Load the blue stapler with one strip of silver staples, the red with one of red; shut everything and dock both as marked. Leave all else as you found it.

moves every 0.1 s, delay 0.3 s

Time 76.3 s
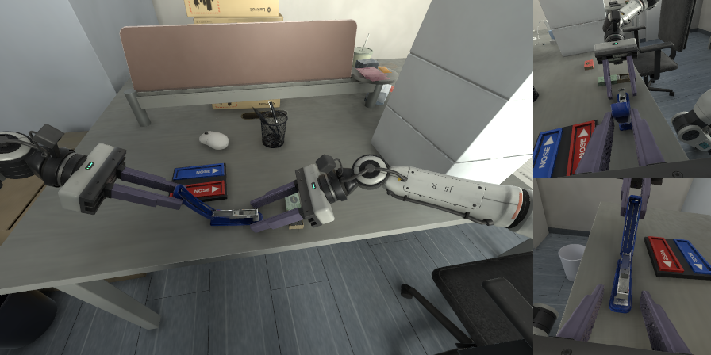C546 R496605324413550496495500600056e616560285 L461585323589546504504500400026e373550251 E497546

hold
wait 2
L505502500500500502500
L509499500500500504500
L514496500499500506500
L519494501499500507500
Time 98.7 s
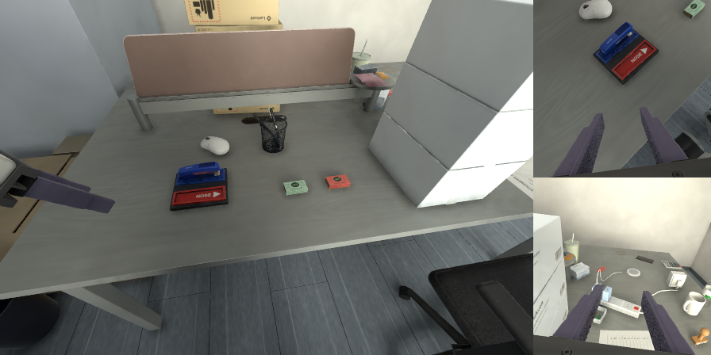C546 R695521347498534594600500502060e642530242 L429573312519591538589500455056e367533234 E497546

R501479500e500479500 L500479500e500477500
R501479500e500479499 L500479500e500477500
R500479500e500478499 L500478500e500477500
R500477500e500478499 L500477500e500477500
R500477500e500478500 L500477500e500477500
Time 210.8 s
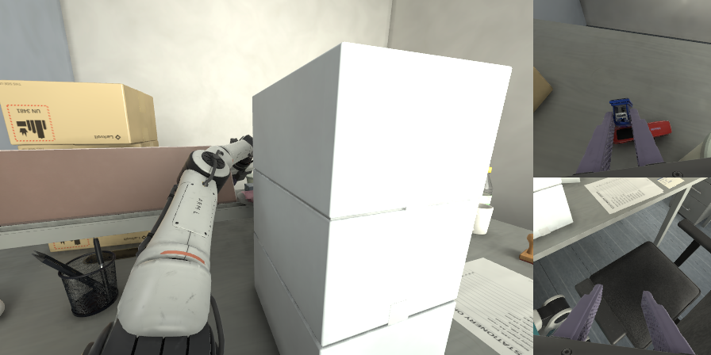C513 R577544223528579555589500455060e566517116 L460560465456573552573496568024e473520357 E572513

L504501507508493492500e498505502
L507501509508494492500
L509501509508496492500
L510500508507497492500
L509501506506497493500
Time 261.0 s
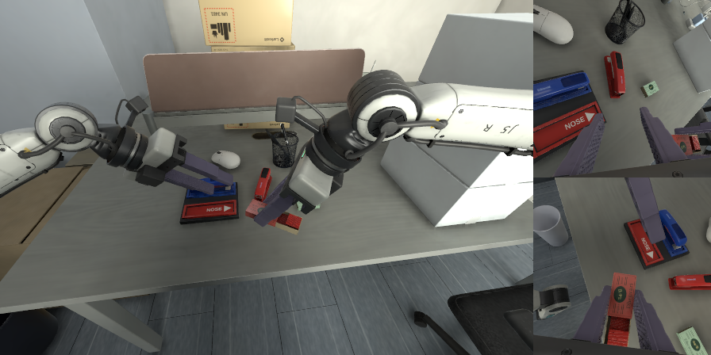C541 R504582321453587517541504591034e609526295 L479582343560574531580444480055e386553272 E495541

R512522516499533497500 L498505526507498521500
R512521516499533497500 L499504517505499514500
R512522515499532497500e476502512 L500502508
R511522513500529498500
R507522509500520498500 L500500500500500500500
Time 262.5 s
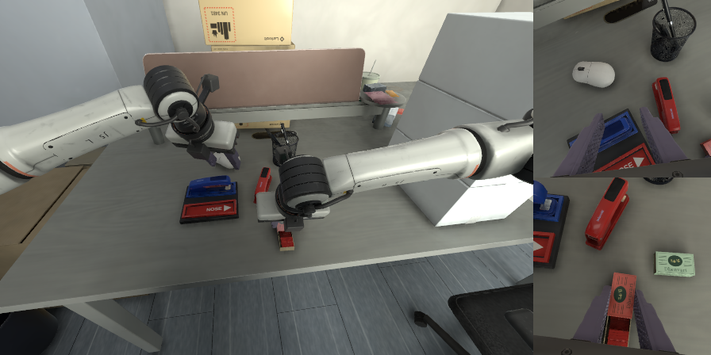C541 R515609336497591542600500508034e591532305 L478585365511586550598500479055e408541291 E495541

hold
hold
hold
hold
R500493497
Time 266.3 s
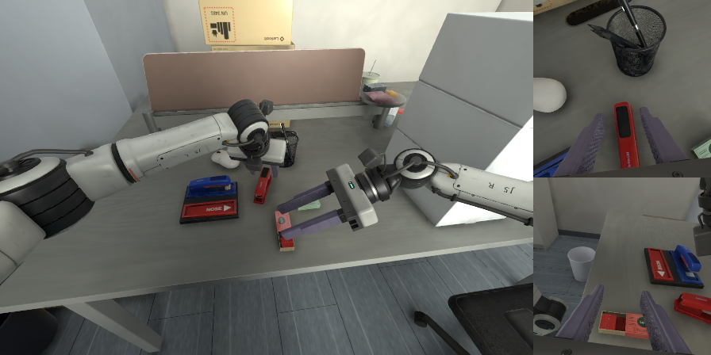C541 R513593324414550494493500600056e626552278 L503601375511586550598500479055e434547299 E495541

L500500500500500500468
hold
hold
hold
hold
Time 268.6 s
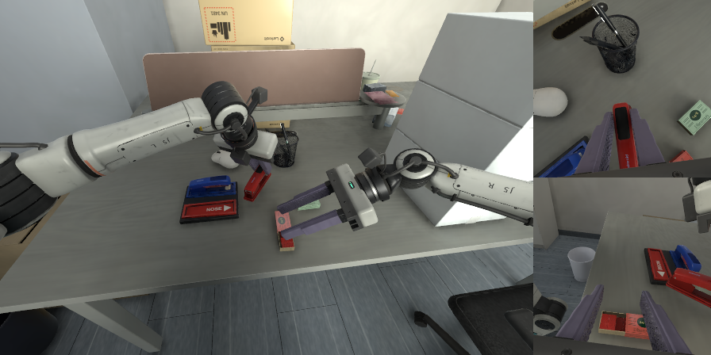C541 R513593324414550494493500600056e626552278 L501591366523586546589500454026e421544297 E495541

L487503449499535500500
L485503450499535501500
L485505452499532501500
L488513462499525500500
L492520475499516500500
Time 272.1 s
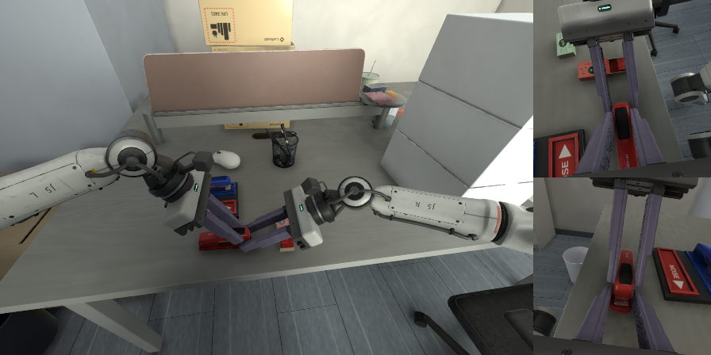C541 R490608322414550493493500600033e612561289 L489602322551586504507500400026e393553278 E495541

L495485500500500496500
L491483499501500494500
L488482499501500493500
L483481499501500492500
L479481499501500491500
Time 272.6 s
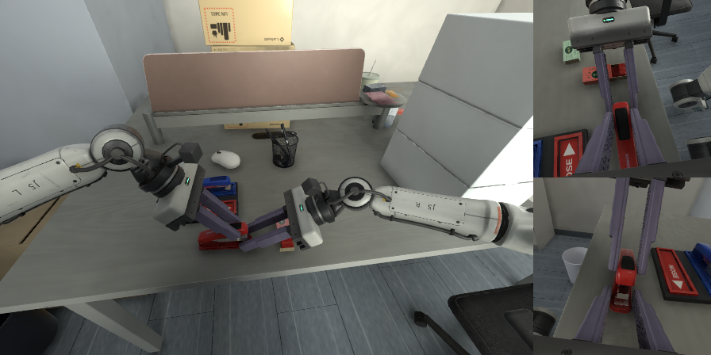C541 R490608322414550494493500600033e612561289 L488597322557582504507500400026e390553275 E495541

L474483498501500490500
L470487498501501490500
L468493498501501491500
L468498498501500491500
L469504498501500491500
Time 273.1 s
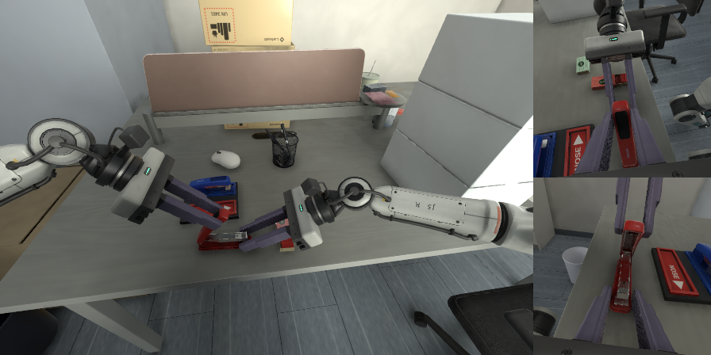C541 R490608322414550494493500600033e612561289 L479586322571570505508500400026e381553264 E495541

L471507498501500492500
L475511499501500493500
L480512499501500494500
L485512499500500496500
L489511499500501498500
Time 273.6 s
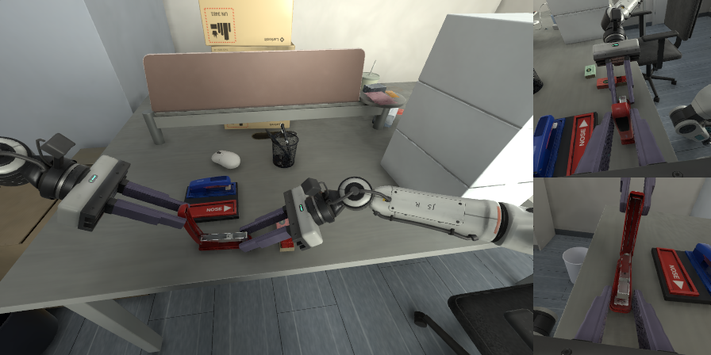C541 R490608322414550494493500600033e612561289 L464584321583556506507500400026e374554249 E495541

hold
L499505500500500501500
hold
hold
R500500500500500500523
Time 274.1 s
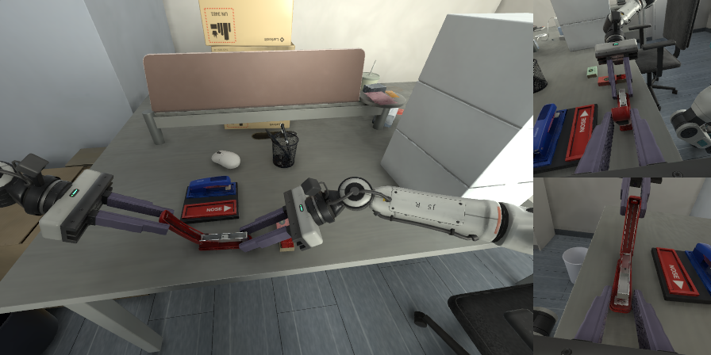C541 R490608322414550494493500600033e612561289 L455588320589546507507500400026e372555244 E495541

hold
hold
hold
hold
hold
hold
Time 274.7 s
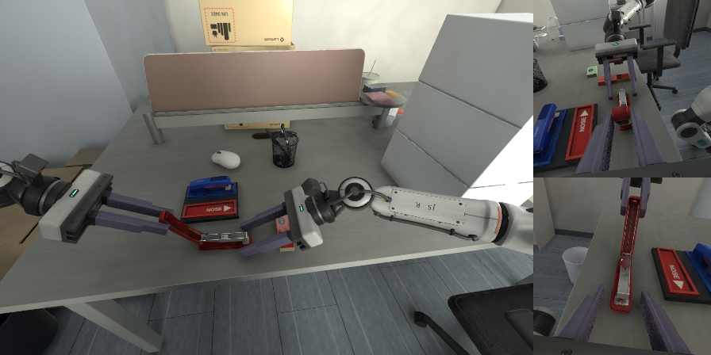C541 R490608322414550494493500600056e612561289 L455588320588546507507500400026e372555244 E495541

hold
R503492500e503491501
R508482500500499498500e506484501
R517475500501499490500e507468504
R524475499501499480500
R527485498501499472500
R526498497500499467500
R525504497500499464500
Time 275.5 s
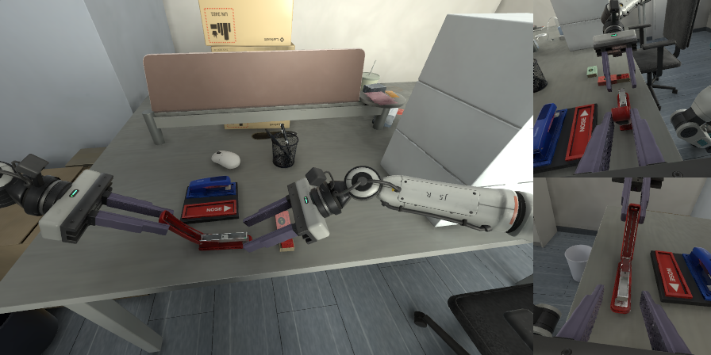C541 R494601322417555493492500600056e614553290 L455588320588546507507500400026e372555244 E495541

R525504498501499464500
R525503498501499465500
R523502497501499468500e455468516
R517502497501499476500
R511501498501500484500
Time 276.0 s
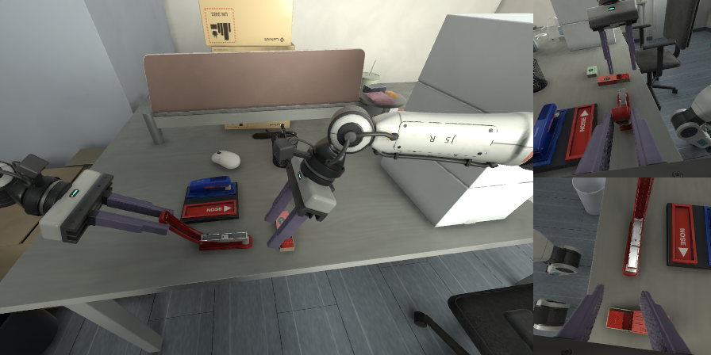C541 R508598321462592493492504600056e604529299 L455588320588546507507500400026e372555244 E495541

R506501500500500492500
hold
hold
hold
hold
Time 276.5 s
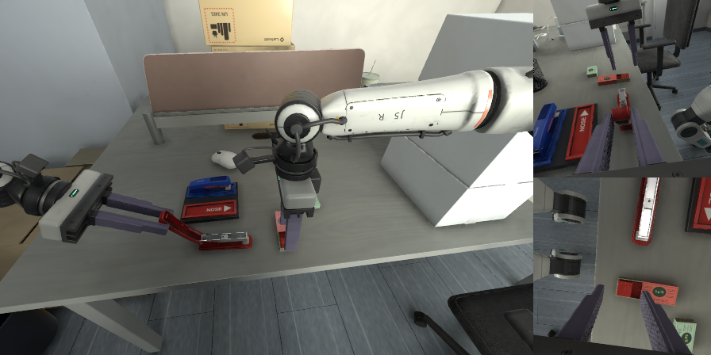C541 R516599320501600495493505600056e587519304 L455588320588546507507500400026e372555244 E495541

hold
R500501500
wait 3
R499502501498500500460
R499504502495500500460
R500507503491500500460
R500509504488500499469
R500511505486500499500
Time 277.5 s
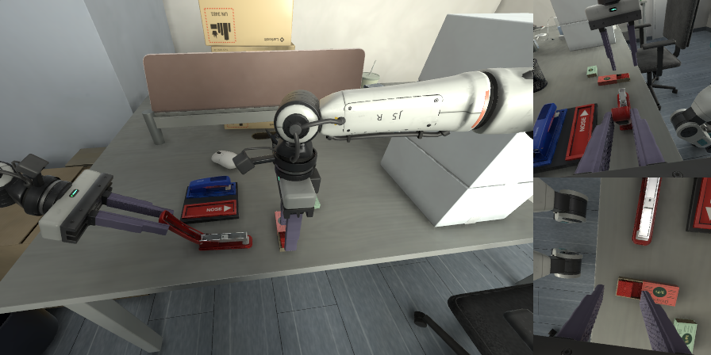C541 R516600320501600493493507600056e587520305 L455588320588546507507500400026e372555244 E495541

R500512506487500499500
R500512504491500499500
R500510501
R500508500
R500505501
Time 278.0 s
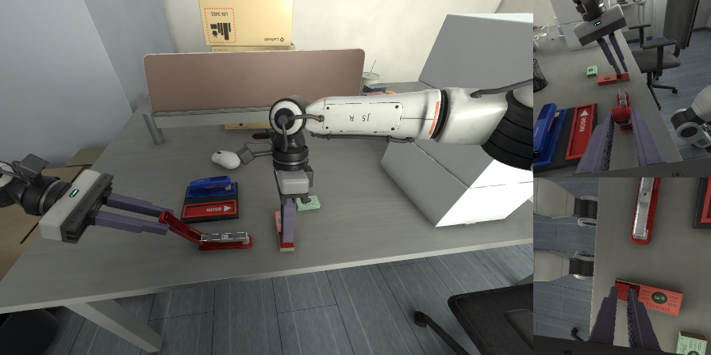C541 R516605322502596472493528596014e581527308 L455588320588546507507500400026e372555244 E495541

R501503500
R501502498
hold
R501500499
R501496497502500500500
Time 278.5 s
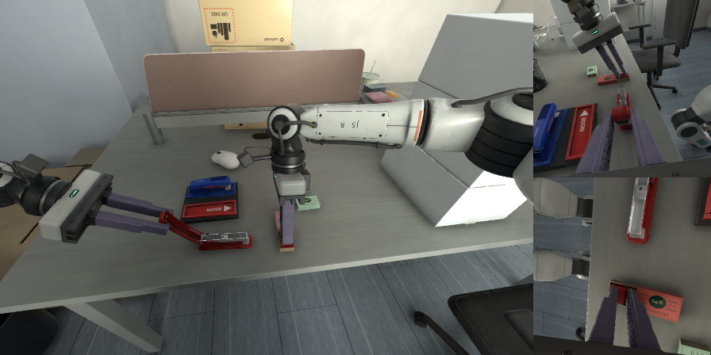C541 R516608322502595469493531595014e579530308 L455588320588546507507500400026e372555244 E495541

R501492494505500500500
R500493490506500501500
R500498487505500501500
R501501491
hold
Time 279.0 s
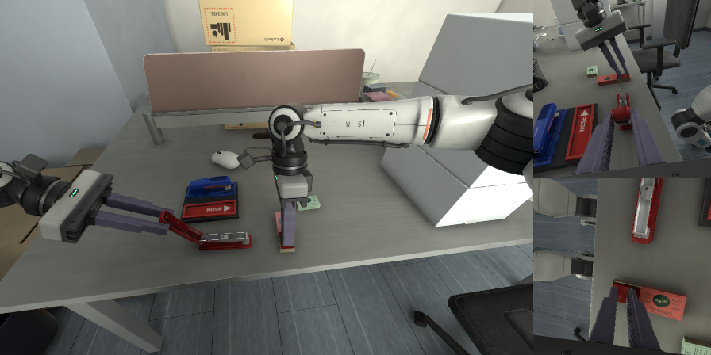C541 R517606321502596473493528596014e582528307 L455588320588546507507500400026e372555244 E495541

R500500500500500500500
hold
hold
R500502500
R500503500
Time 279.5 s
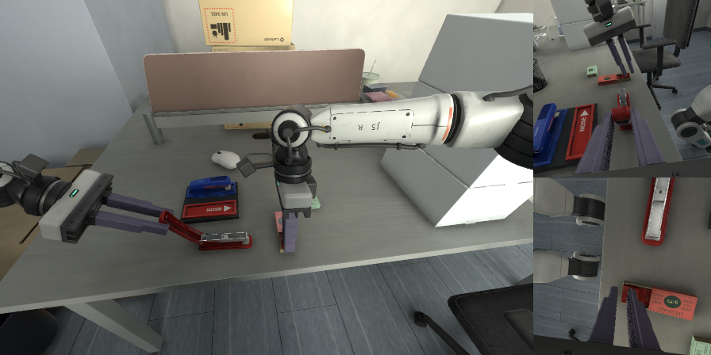C541 R517606317502597477493523597014e585526306 L455588320588546507507500400026e372555244 E495541

R501503500500501500500
R500503501
R500502502
R500501503
R500501503
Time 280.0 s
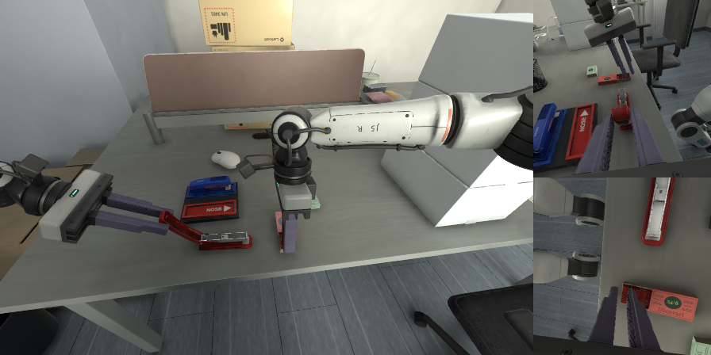C541 R517607317501597477493523597014e585527306 L455588320588546507507500400026e372555244 E495541

R500501503
hold
R500501501
R500499501
R500497501
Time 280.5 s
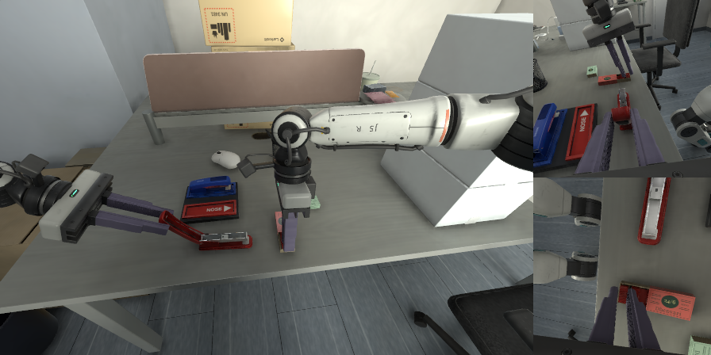C541 R517607318501597477494523597014e585527307 L455588320588546507507501400026e372555244 E495541

R499497504501500500500
R499498508
R499499511502500500500
R499500511502500500500
Re498497500
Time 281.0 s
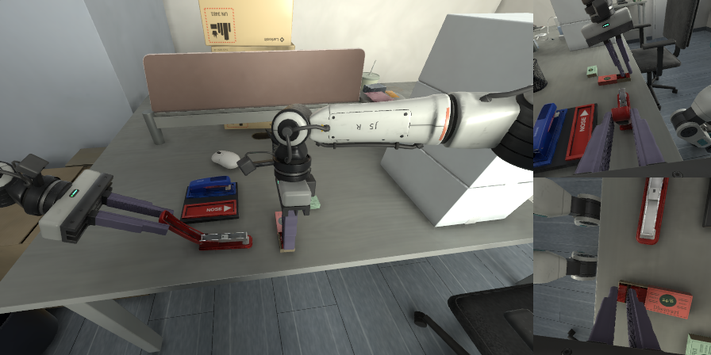C541 R517606319501598478494522597014e584527307 L455588320588546507507500400026e372555244 E495541

R500501502501500500500
hold
hold
R500502500
R500504499
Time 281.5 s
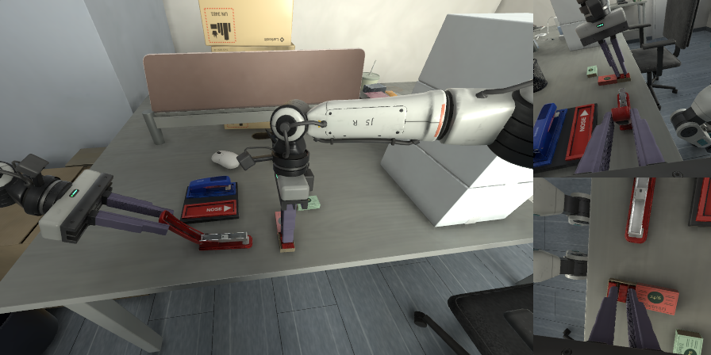C541 R516606323501598480494520598014e583526307 L455588320588546507507500400026e372555244 E495541

R501503500
R501501501
R500502501
R500503500
R500503500
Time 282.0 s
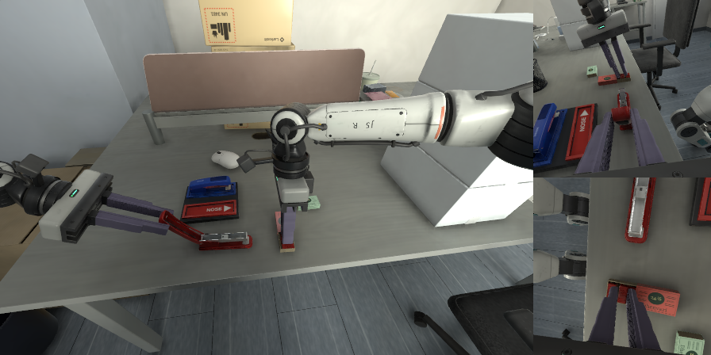C541 R516607323501598481494519598014e583526307 L455588320588546507507500400026e372555244 E495541

R500503500
hold
hold
hold
R500500500500500500497
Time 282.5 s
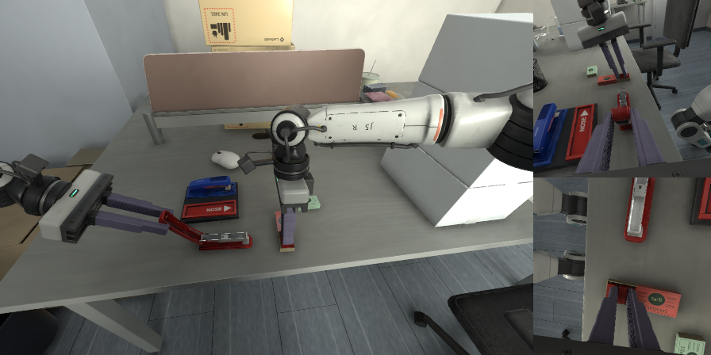C541 R517608323501598481494519598014e583527307 L455588320588546507507501400026e372555244 E495541

hold
hold
hold
R500500500500500500497
hold
hold
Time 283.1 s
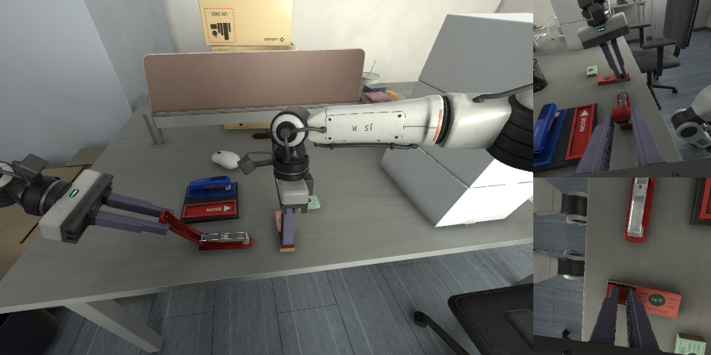C541 R516608323501598481494519598013e583527307 L455588320588546507507501400026e372555244 E495541

R500494501
R499487502
R492477502
R483472500501499500500
R466478498502499500500
R450490497502500500500
R445498496503500500500e450496503
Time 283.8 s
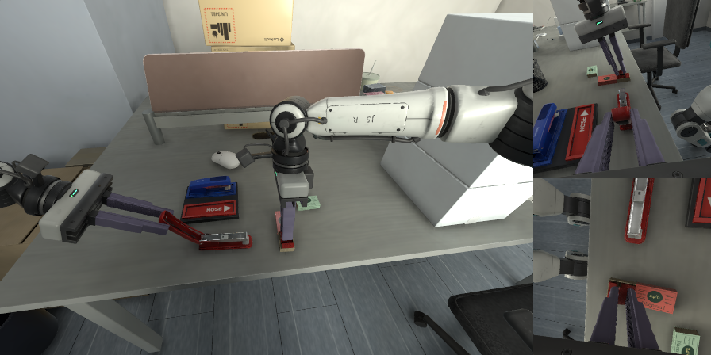C541 R516604323501598481494519598012e582524307 L455588320588547507507501400026e372555244 E495541

R451502497503500500500
R470508498
R487513500501500501500
R497510501
hold
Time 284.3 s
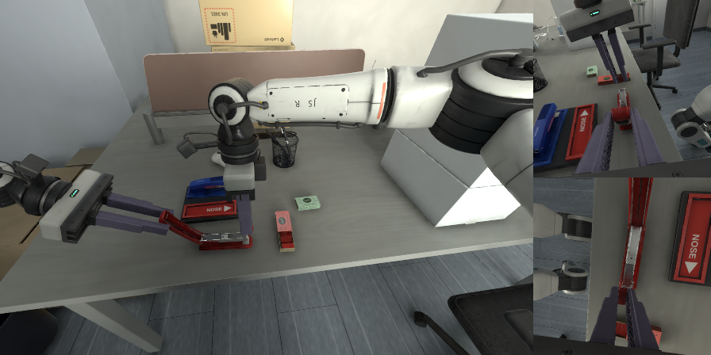C541 R491597322502599485493515599012e561521308 L455588320588546507507501400026e372555244 E495541

hold
hold
hold
R501503501
R501506501
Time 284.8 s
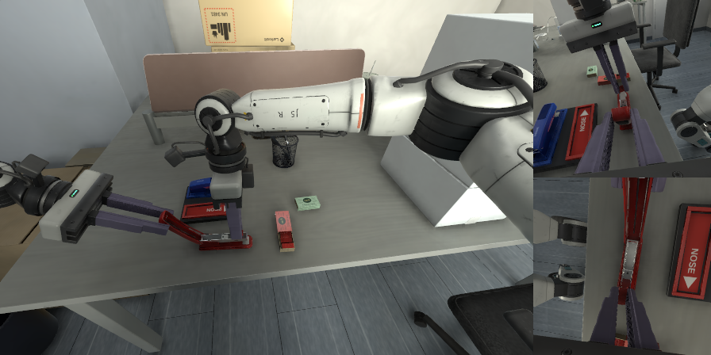C541 R488601322501599486493514599012e558523308 L455588320588547507507501400026e372555244 E495541

R501507500
R500505500
R500502501
R500501502
R500501503501500500500
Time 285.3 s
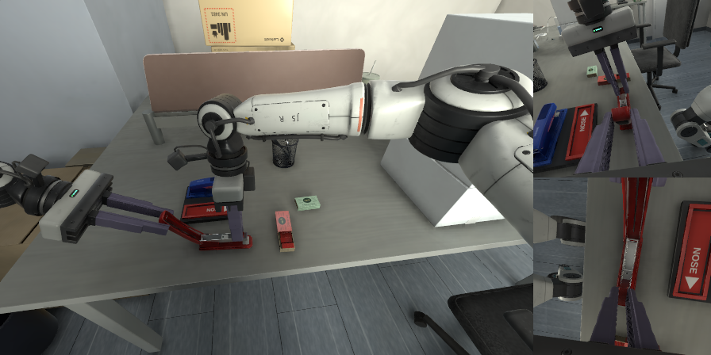C541 R488603322501599486493514599012e558524308 L455588320588547507507500400026e372555244 E495541

R500500502503500500500
R500501501506500501500
R500501501509500501500
hold
R500500500502500500500
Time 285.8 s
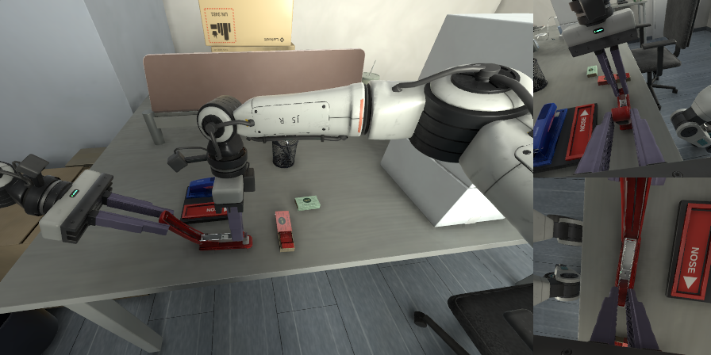C541 R488603322501599489493511599012e558524309 L455588320588547507507500400026e372555244 E495541

R500500500
hold
R500501500500500500540
R500501500500500500540
R500500500500500500540
R500500500500500500540
R500500500500500500527
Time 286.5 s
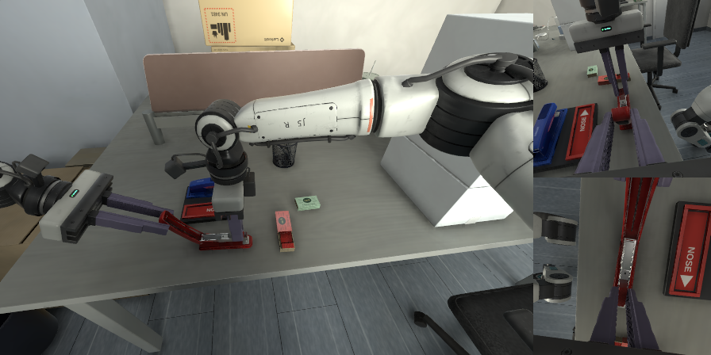C541 R488603322500600496493504600012e560522308 L455588320588547507508500400026e372555244 E495541

hold
hold
hold
hold
hold
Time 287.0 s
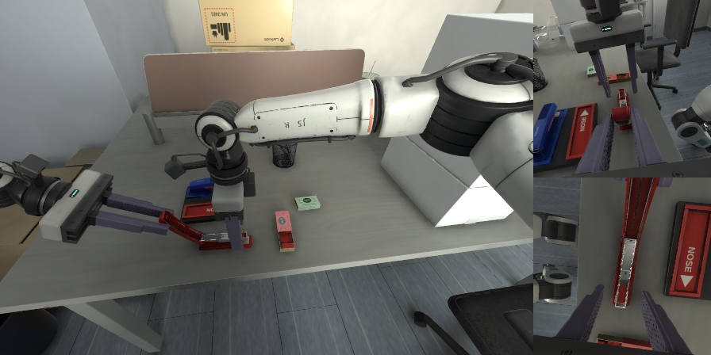C541 R488603322500600497493503600056e560522308 L455588320588547507508501400026e372555244 E495541

R500501501500500504500
R500501501499500509500
R501501500499500517500
R501501500499501525500
R502501499498501530500
R502502500498500531500
R502504499498500531500
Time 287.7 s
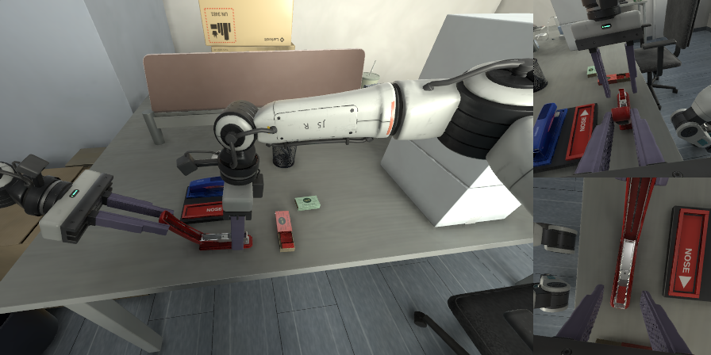C541 R488604323487599496492503600056e570524309 L455588320588546507507501400026e372555244 E495541

R502506499498500532500
R501508500498501531500
R502509501499501527500
R502507501500501520500
R501505501500500513500
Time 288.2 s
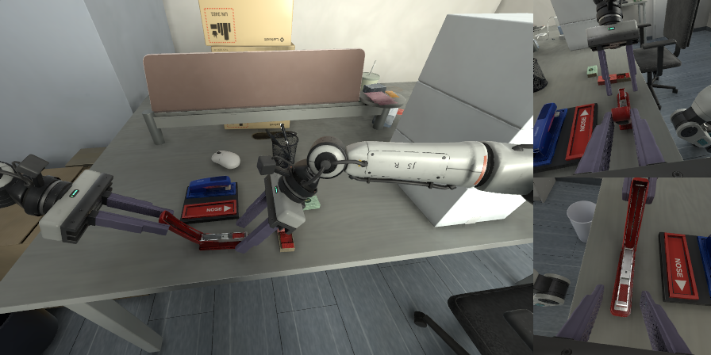C541 R489605322435575493491501600056e603544300 L455588320588547507507501400026e372555244 E495541

R500502500500500506500
hold
hold
hold
R500501500500500500466
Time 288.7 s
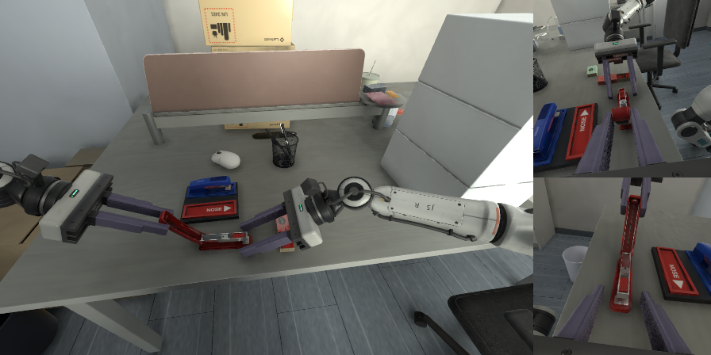C541 R490608322414550494493500600056e612562289 L455588320588547507507501400026e372555244 E495541

hold
hold
hold
hold
hold
hold
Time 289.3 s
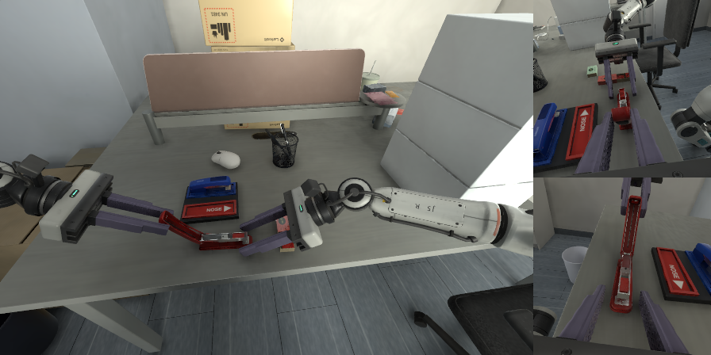C541 R490608322414550494493500600053e612562289 L455588320588547507507501400026e372555244 E495541

hold
L504500500499500502500
L507498501499500503500
L514494501499500505500
L519492501499500507500
L525493502500500509500
L529495502499500509500
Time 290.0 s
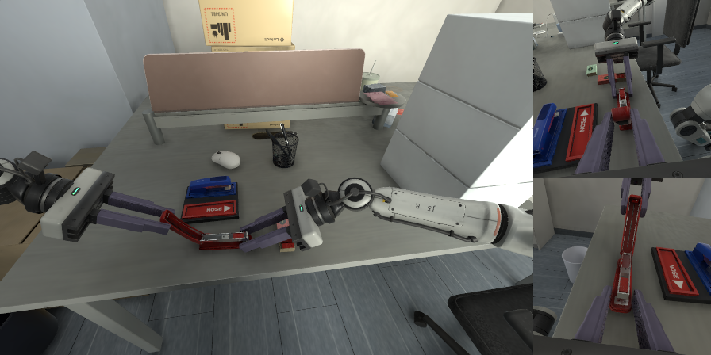C541 R490608322414550494493500600033e612562289 L456588320587549506507500400026e373555245 E495541

L531499502499500510500
L532503502499500510500e512495528
Re499497502 L531508502499500510500e514496528
L529512502499500510500
L526516502499500509500
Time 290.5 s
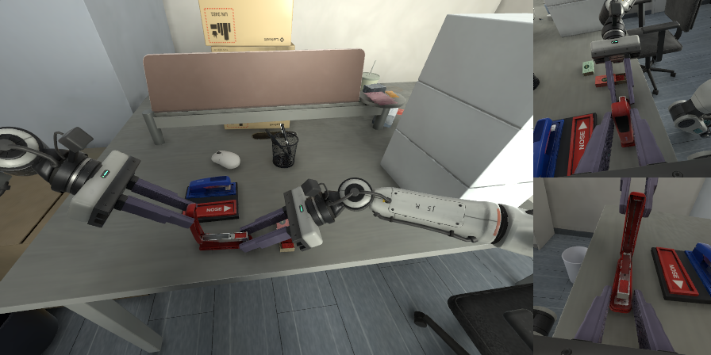C541 R490608322414550494493500600033e612562289 L467584321578562506507500400026e376554255 E495541

L523519502499500509500
L518519502500500508500
L513518502500500506500
L509516501500500505500
L506515501500500504500
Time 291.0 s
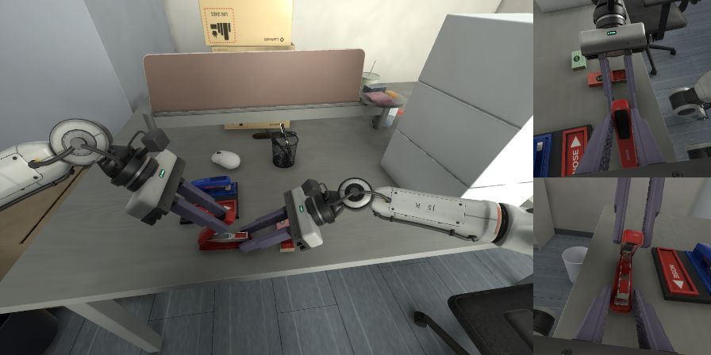C541 R490608322414550494493500600033e612561289 L483591322564577504507500400026e386552271 E495541

L504513501500500504500
L503513501500500503500
L502512500500500502500
L501511500
L501508500
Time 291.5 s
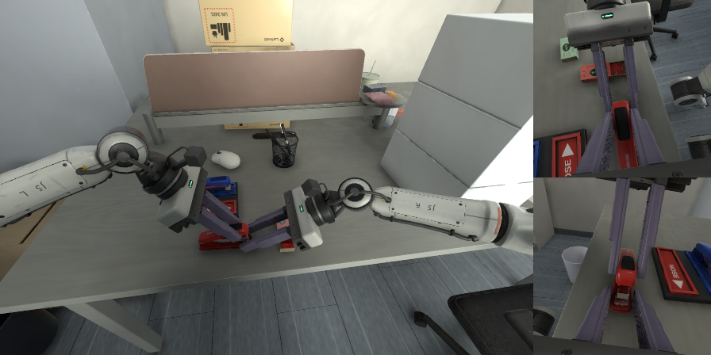C541 R490608322414550494493499600033e612561289 L489600322553584504507500400026e392553277 E495541

hold
L500499501
L500497501
hold
L500498500
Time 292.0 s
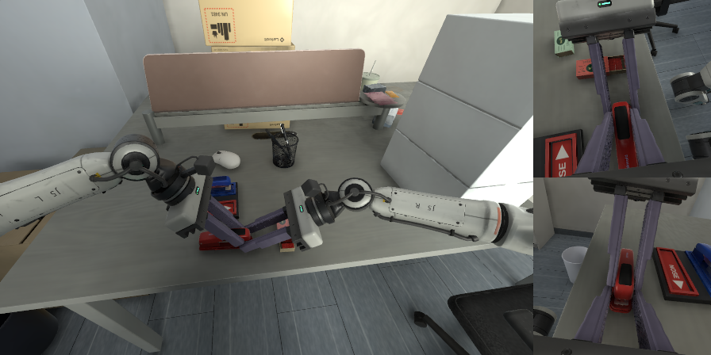C541 R490608322414550494493499600033e612561289 L489604322552586504507500400026e393555278 E495541

hold
hold
R500500500500500499523
hold
hold
L500500500500500501500
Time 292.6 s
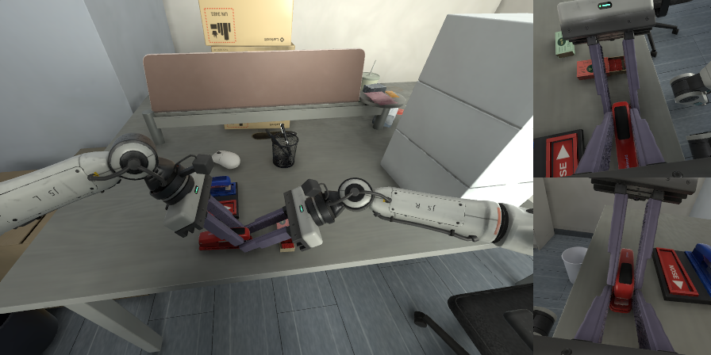C541 R490608322413550494493500600033e612561289 L489604322552585503507500400026e393555277 E495541

hold
R500500500
hold
hold
R505492500500499501540
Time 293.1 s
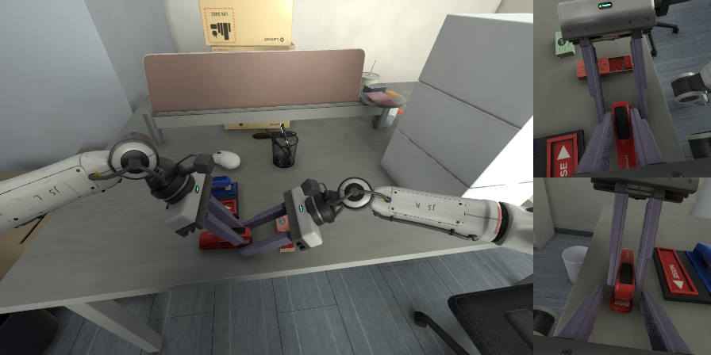C541 R490608322414550494493500600056e612561289 L489604322552586504507500400026e393554278 E495541

R511482500500499500540 L500498500
R519469496500500499540 L500491500
R525457489500500498540 L499482501
R527451480500500497539 L494471509500499501500
R525449473500500496500 L488464520500498502500
R524450470500500496500 L480470535500498502500
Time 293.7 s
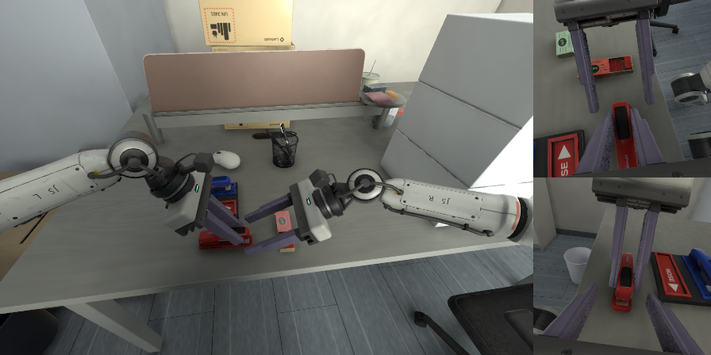C542 R495601321414551494492500600086e616557287 L489602322552586504507500400026e393554278 E495541

R524450470500499496500 L474482545500497503500
R524450470499499496500 L474496545500497503500
R524449469499499495500e515476476 L478507537500497502500e506498504
R525449469500499494500 L487515522e504501503
R525453472500499492500 L495517508
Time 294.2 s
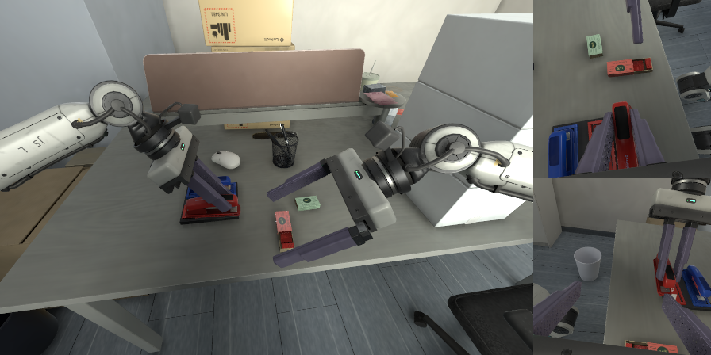C541 R507576310417556495493499600125e630542275 L483589334549587505510500400026e396546282 E495541

R526472486501499482500 L499512501
R524493503501499473500
R511519521501500477500e478483533
R497540533501500487500e480497528
R490550537500500492500e482507526
